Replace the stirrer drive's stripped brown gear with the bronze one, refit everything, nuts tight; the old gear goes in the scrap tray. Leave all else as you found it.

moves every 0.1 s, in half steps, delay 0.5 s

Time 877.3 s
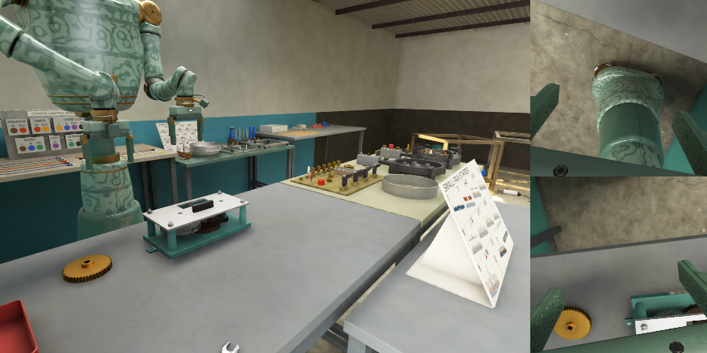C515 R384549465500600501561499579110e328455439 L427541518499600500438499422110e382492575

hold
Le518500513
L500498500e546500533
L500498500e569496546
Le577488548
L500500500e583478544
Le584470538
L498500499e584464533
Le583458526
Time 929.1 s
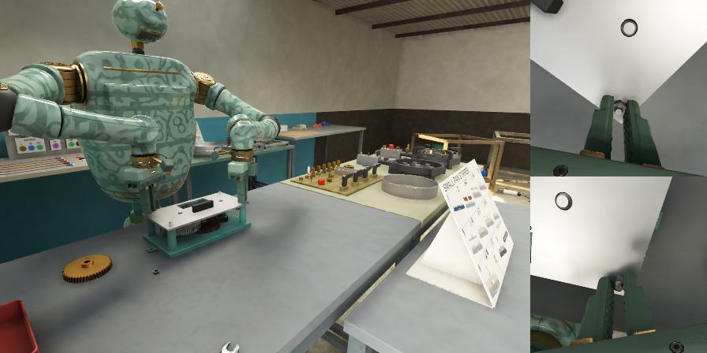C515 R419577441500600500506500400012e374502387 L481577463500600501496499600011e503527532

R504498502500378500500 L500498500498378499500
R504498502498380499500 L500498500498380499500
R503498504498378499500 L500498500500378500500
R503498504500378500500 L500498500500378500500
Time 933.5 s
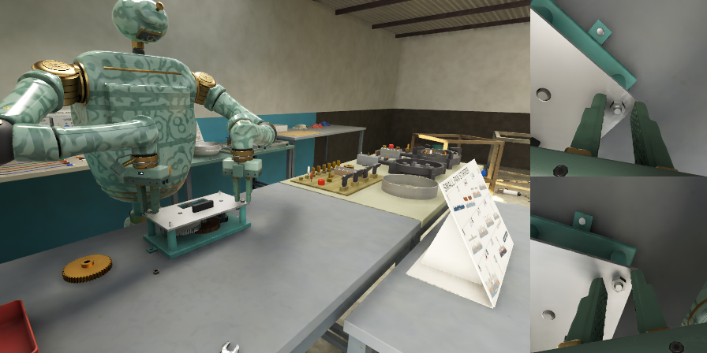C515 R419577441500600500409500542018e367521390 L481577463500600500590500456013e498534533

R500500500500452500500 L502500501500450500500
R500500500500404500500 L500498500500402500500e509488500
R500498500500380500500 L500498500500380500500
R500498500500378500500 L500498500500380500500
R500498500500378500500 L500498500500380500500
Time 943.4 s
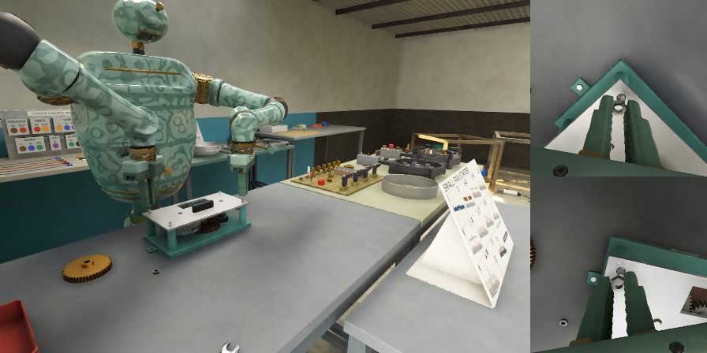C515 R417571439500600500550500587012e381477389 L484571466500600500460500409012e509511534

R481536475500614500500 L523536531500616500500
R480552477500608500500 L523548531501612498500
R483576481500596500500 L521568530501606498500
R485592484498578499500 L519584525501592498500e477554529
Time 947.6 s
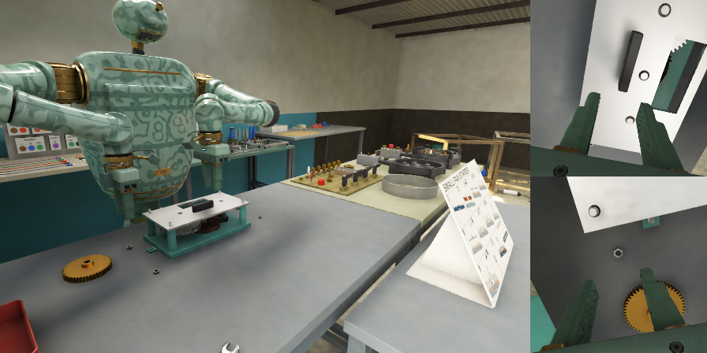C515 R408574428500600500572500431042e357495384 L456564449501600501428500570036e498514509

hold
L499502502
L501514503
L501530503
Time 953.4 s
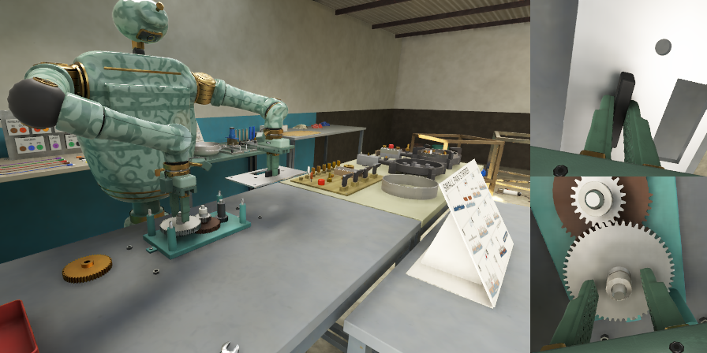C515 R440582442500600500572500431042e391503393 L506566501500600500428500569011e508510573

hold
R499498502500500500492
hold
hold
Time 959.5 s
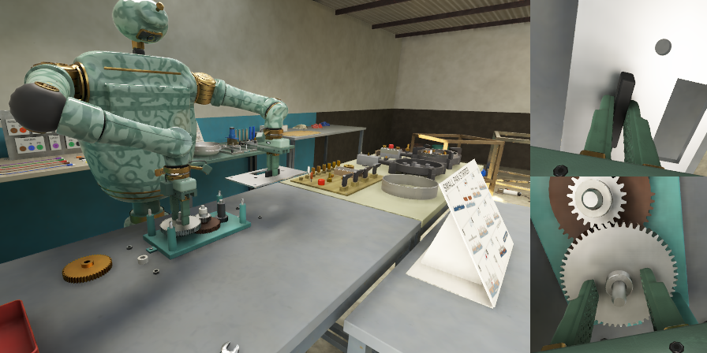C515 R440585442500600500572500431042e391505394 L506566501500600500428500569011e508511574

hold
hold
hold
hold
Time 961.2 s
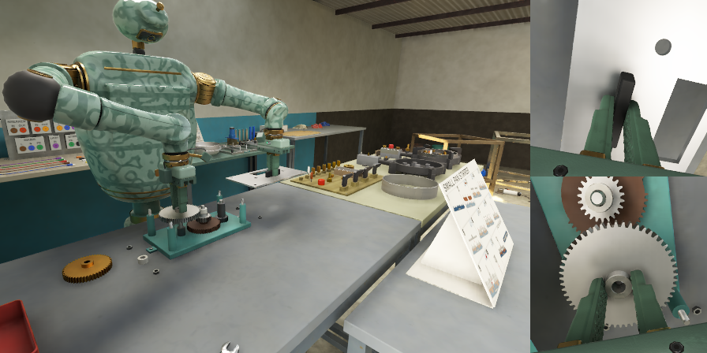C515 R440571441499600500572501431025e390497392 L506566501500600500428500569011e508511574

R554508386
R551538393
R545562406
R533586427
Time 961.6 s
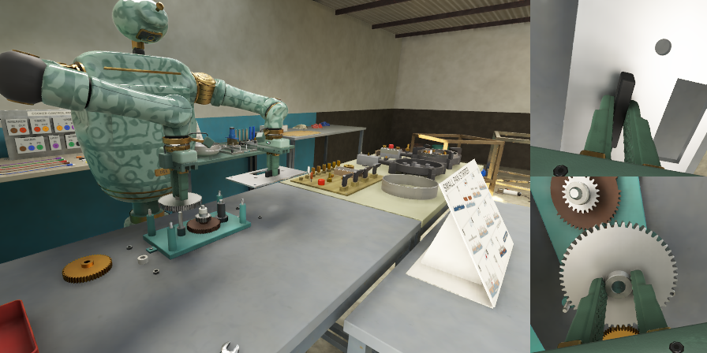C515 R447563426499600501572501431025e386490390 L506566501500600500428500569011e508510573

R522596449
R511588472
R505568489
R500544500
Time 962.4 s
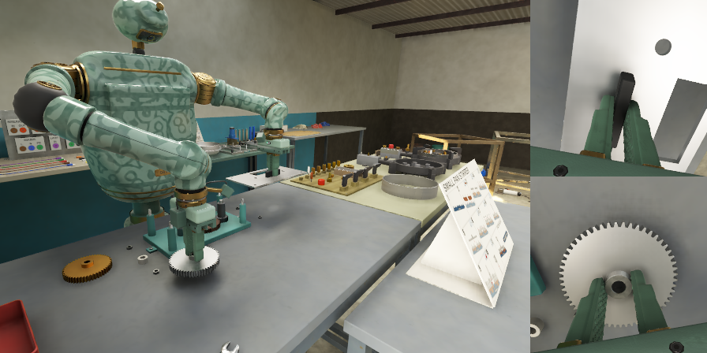C515 R460592399500600501572500431025e393506395 L506566500500600500428500569011e508510573

R499498502
R497500501
hold
hold
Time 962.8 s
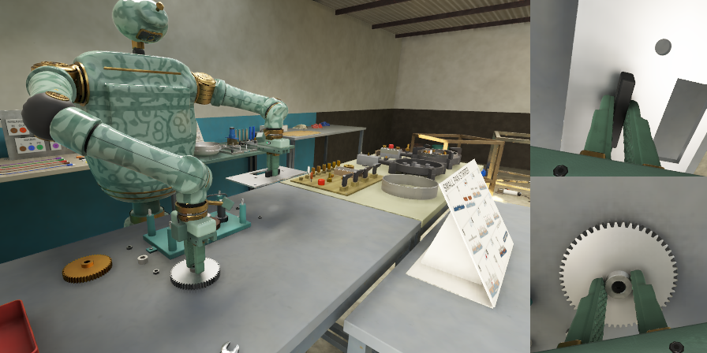C515 R460595399500600500572500431025e394509396 L506566501500600500428500569011e508510573

R500492500
hold
hold
R499492502
R497490501
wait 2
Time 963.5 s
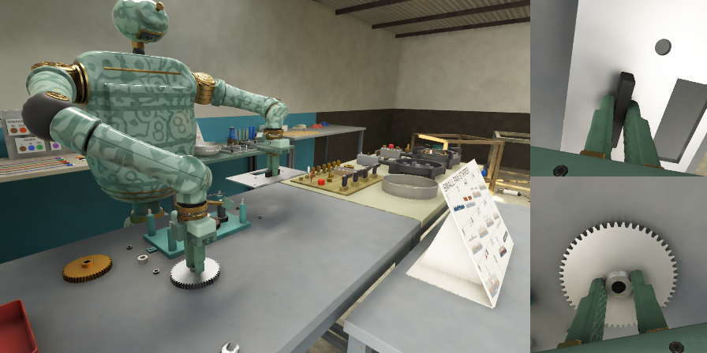C515 R460595399500600500572500431025e394509396 L506566500500600500428500569011e508511573

hold
hold
R499498502500500500517
hold
hold
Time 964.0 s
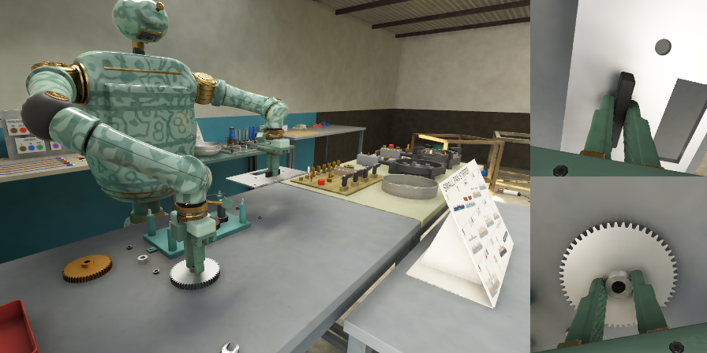C515 R460595399500600500572500431025e393509396 L506566500500600500428500569011e508511573

hold
R497494501
R497480501
R498462510
R496446527
R491438556
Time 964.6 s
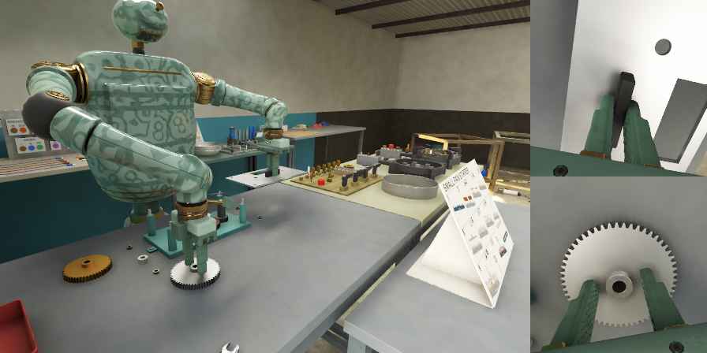C515 R460594399500600500572500431042e394509396 L506566501500600500428500569011e508511574

R487438587
R485446610
R485454621
R485464626
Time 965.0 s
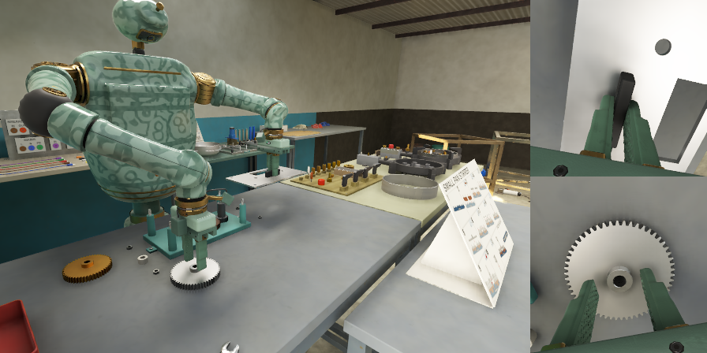C515 R460589401500600500572500431042e392505395 L506566501500600500428500569011e508511573

R483472629
R483484625
R483494616500500500500
R486506591
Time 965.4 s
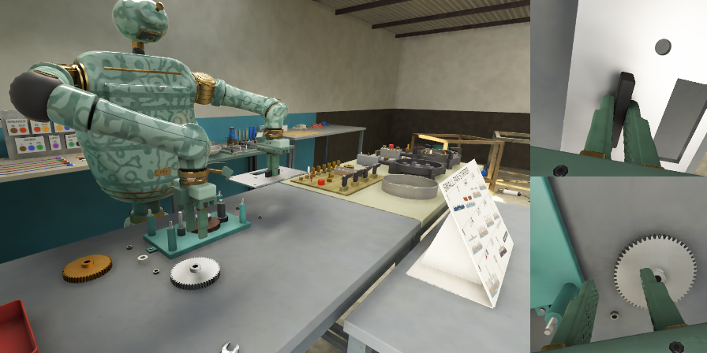C515 R457577419500600500572500431042e394498394 L506566501500600500428500569011e508511573

R492516558
R495516529
R497508512
hold
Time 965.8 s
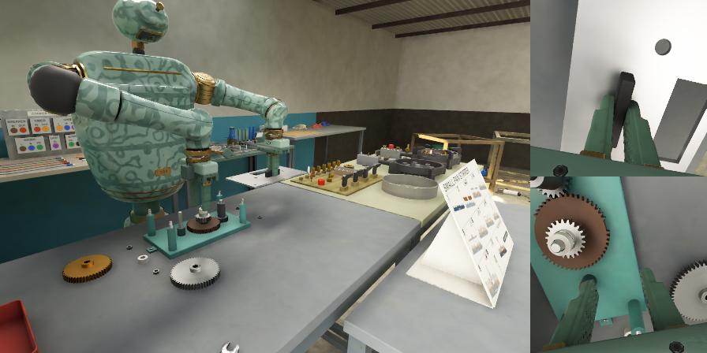C515 R454572445500600500572500431042e402497400 L506566501500600500428500569011e508511573

hold
hold
R498520499
R496540498
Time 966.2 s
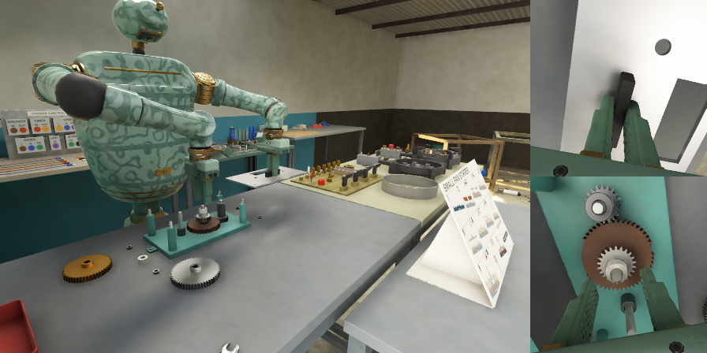C515 R453575456500600500572500431042e406500404 L506566501500600500428500569011e508511573

R496538498
R498522499
hold
R499502502
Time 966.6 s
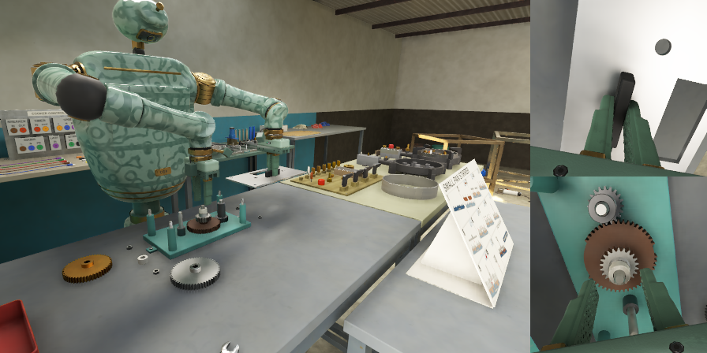C515 R453578456500600500572500431042e406501404 L506566501500600500428500569011e508510573

hold
R500498500500500500474
hold
hold
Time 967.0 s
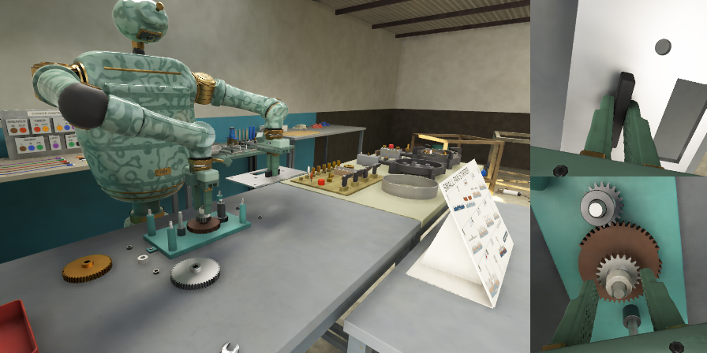C515 R452582455500600500572500431042e406504404 L506566501500600500428500569011e508511574

hold
hold
R497500501500500500492
hold
hold
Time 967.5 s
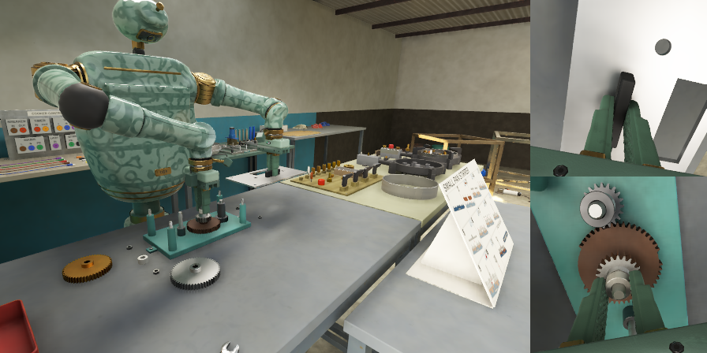C515 R453582456500600500572500431022e406504404 L506566501500600500428500569011e508511574

R498488499
R498478499
R499466502
R500462500
R506464487
R511472472
R527490444
R538512421
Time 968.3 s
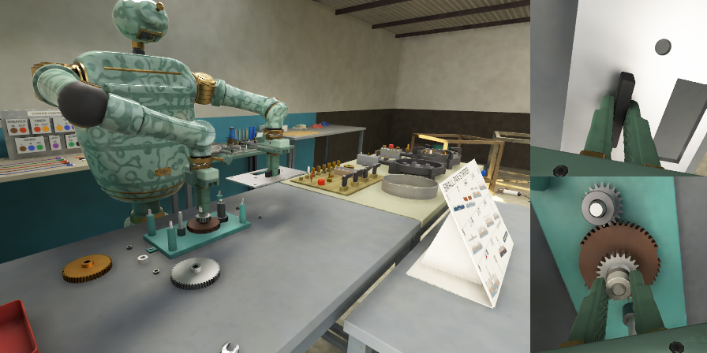C515 R453580455500600500572500431022e406502404 L506566501500600500428500569011e508511574

R545534406
R546552402
R543566410
R536574424
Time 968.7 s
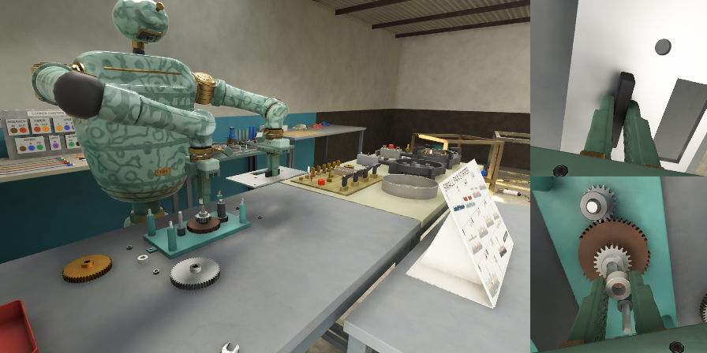C515 R456573450499600500572500431022e404498402 L506566501500600500428500569011e508511573

R524572449
R513562473
R504544491
R500530500
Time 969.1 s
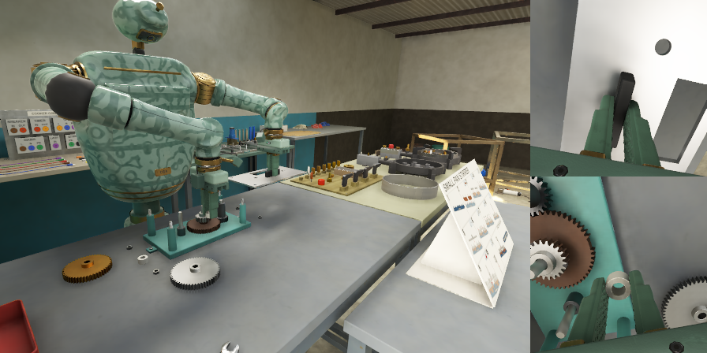C515 R464581432499600501572501431022e403503402 L506566501500600500428500569011e508511574

R499516502
hold
hold
hold
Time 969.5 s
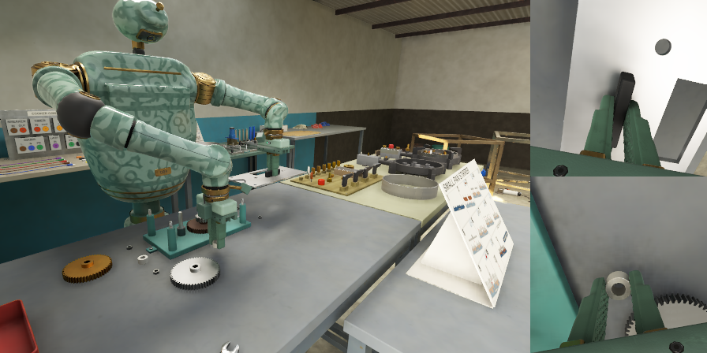C515 R469595423499600500572501431022e405511405 L506566501500600500428500569011e508511573

R500500500
hold
hold
hold
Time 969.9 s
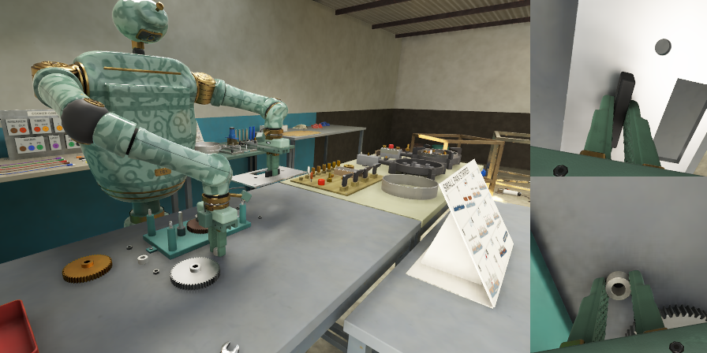C515 R469598423500600500572500431022e405512406 L506566501500600500428500569011e508511573

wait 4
R498498499500500500520
hold
hold
R499500502
R499496502
R499482502
R496460505
R488434521
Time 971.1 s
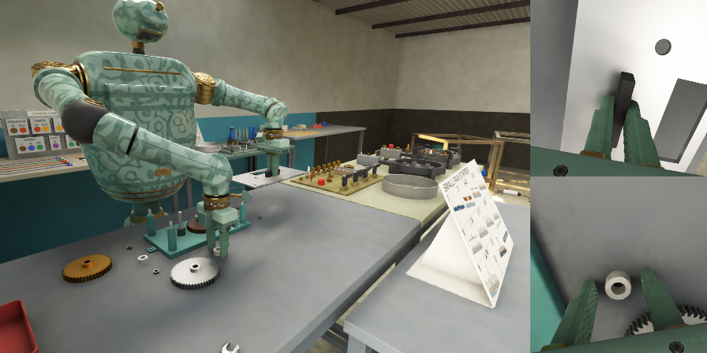C515 R469598423500600500572500431042e405512406 L506566501500600500428500569011e508511573

R478416542
R463414573
R451424598
R443442615
R443464610
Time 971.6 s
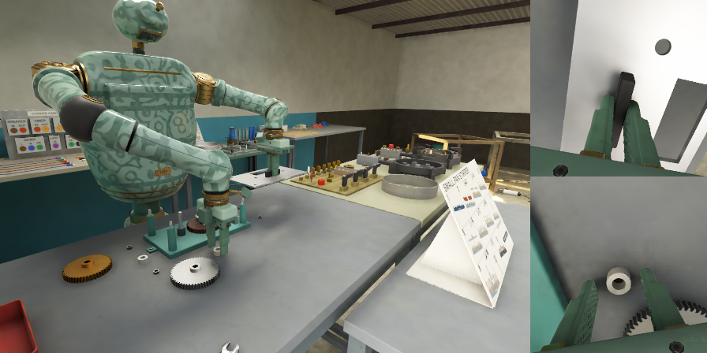C515 R468590424500600500572500431042e404507403 L506566501500600500428500569011e508511574

R455494585502500501500
R472520555
R485546526
R493556510
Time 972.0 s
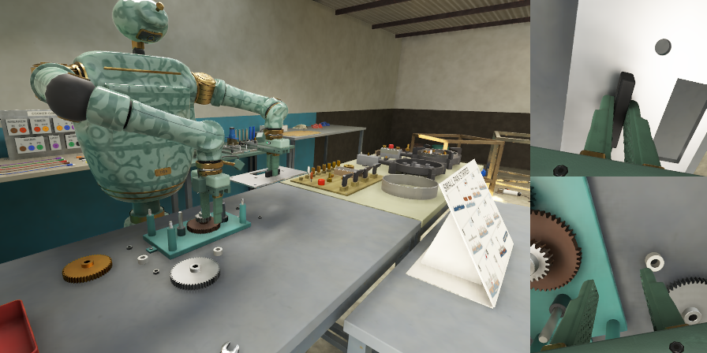C515 R461576440500600500572500431042e404497401 L506566501500600500428500569011e508511574

R496544503
R497524501
R500510500
R500502500500500500460
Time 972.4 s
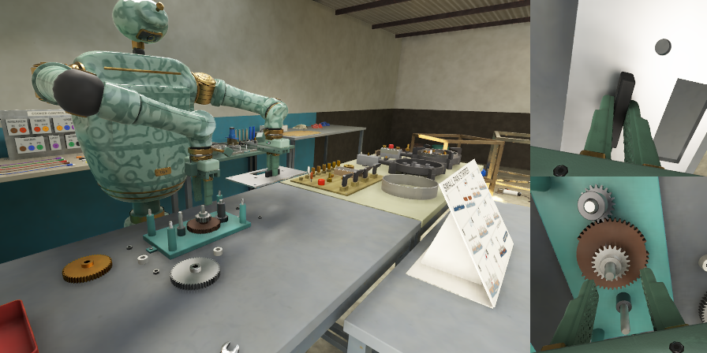C515 R453576455500600500572500431042e406500404 L506566501500600500428500569011e508511573

R498500499500500500460
R498500499498500499467
hold
R497498501500500500500
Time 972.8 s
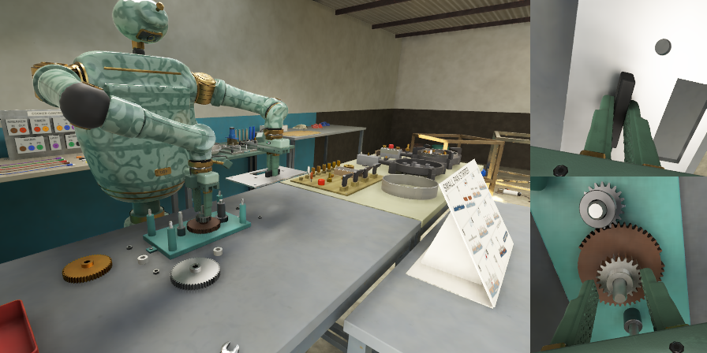C515 R452585456500600500572501431042e406505405 L506566501500600500428500569011e508511573

hold
hold
hold
hold
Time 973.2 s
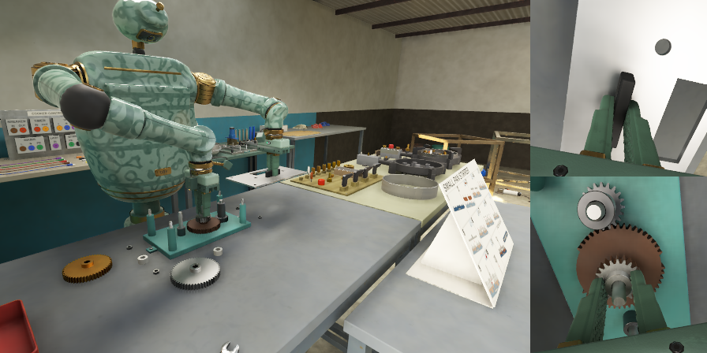C515 R453585456500600500572500431024e407505405 L506566501500600500428500569011e508511574

R497486501
R497474501
R497460501
R497452501
R497448501
R500448500
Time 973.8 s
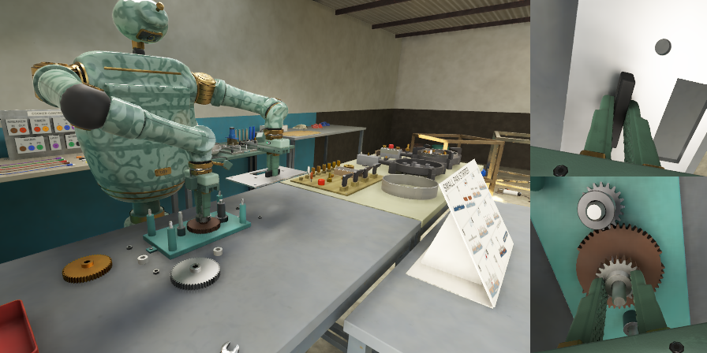C515 R453585456500600500572500431024e406504405 L506566501500600500428500569011e508511574

R508456493
R523468480
R547492462
R569512444
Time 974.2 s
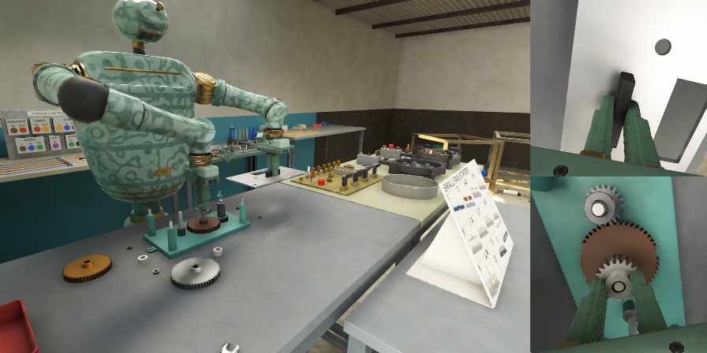C515 R453575455500600500572500431024e406498404 L506566501500600500428500569011e508511574

R579534436
R580550434
R574568438
R563578446
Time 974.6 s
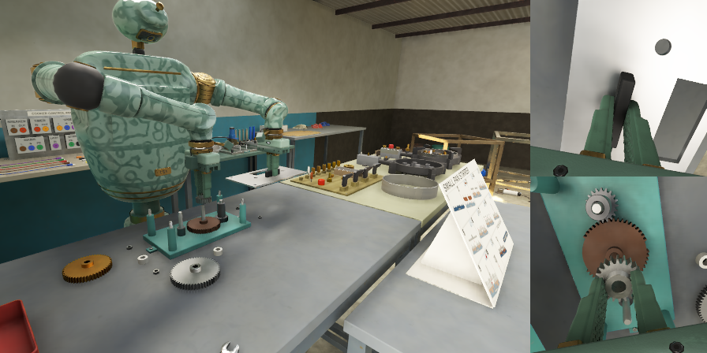C515 R458569451500600500572500431024e406494403 L506566501500600500428500569011e508511573

R543572465
R522560482
R506546492
R499534497
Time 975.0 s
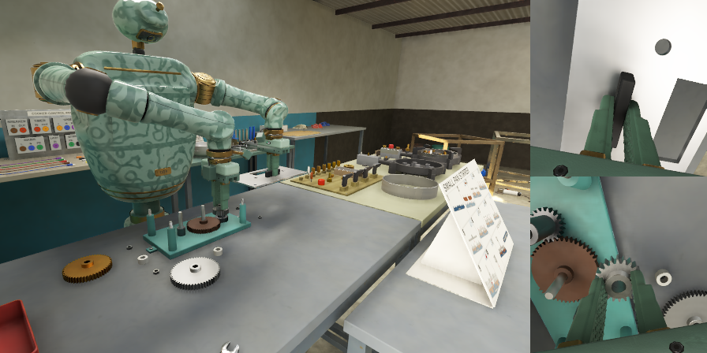C515 R472577439499600501572501431024e412501409 L506566501500600500428500569011e508510573

R499516502
hold
R499502502
hold
